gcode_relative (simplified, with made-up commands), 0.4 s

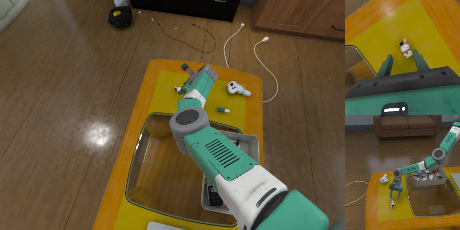R 272 -565 73, 45 -20 -87, -32 -94 4, 54. Base. Camera 213 -58 851, 9 -40 -91, -97 -22 0

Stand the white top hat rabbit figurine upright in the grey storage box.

G91 G1 X2.9 Y-3.1 Z-5.9 A-0.4 B-0.1 C0.0 S49.7
